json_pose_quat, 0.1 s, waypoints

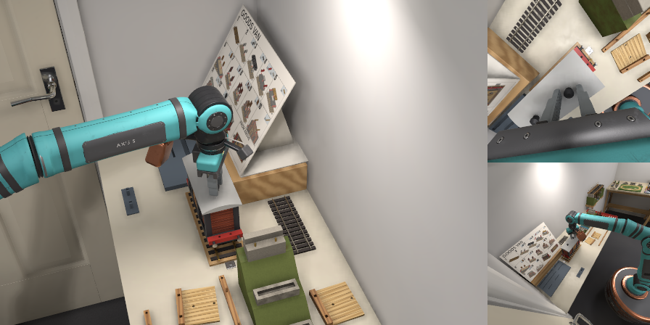R 804 -59 185, 0 1 -100, -67 -74 0, 29. Base. Camera 353 -1095 1243, 34 67 -66, 87 -48 -4
{"arm": {"position": [0.804, -0.059, 0.185], "rotation": [0.003, -0.933, 0.359, 0.002], "gripper": 0.029}, "base": [0.000, 0.000, 0.000]}

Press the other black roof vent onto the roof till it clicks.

{"arm": {"position": [0.791, -0.056, 0.250], "rotation": [0.002, -0.933, 0.359, 0.002]}}
